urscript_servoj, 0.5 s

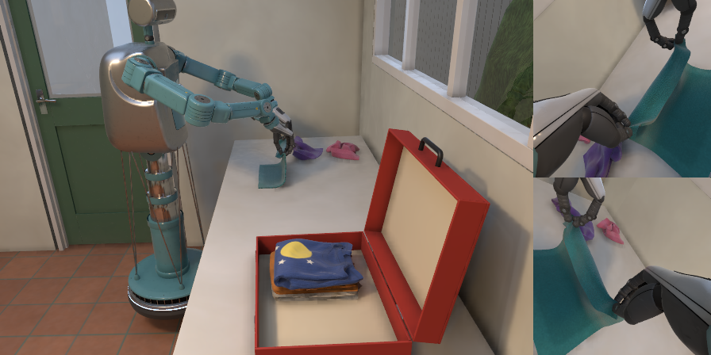R joints 67 34 -79 81 54 -53 28, 573 -155 148, -6 -3 -100, 91 40 -7, 1, tips 17 43 122, 21 60 125, 4 58 125. L joints 65 20 -75 75 44 -59 36, 575 63 147, -6 2 -100, -92 38 6, 0, tips 16 -40 123, 21 -57 125, 5 -55 124. Torso joints 389. Base. Camera 546 -1886 749, -2 92 -38, 100 1 -5
servoj([1.1778, 0.5911, -1.3734, 1.4121, 0.9374, -0.9166, 0.4966]) # right
rq_move(253) # right
set_thumb([0.017, 0.043, 0.122]) # right
set_index([0.021, 0.060, 0.125]) # right
set_middle([0.004, 0.058, 0.125]) # right
servoj([1.1431, 0.3464, -1.3142, 1.3155, 0.7674, -1.0304, 0.6351]) # left
rq_move(254) # left
set_thumb([0.016, -0.040, 0.123]) # left
set_index([0.021, -0.057, 0.125]) # left
set_middle([0.005, -0.055, 0.124]) # left
set_torso([0.389])
set_base([0.000, 0.000, 0.0000])

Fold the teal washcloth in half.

servoj([1.1738, 0.4170, -1.3668, 1.0377, 1.0468, -0.8169, 0.2716]) # right
rq_move(255) # right
set_thumb([0.018, 0.058, 0.116]) # right
set_index([0.020, 0.045, 0.119]) # right
set_middle([0.004, 0.051, 0.122]) # right
servoj([1.1503, 0.1845, -1.3013, 0.9202, 0.8616, -0.8781, 0.4198]) # left
rq_move(255) # left
set_thumb([0.017, -0.053, 0.118]) # left
set_index([0.020, -0.046, 0.121]) # left
set_middle([0.005, -0.053, 0.122]) # left
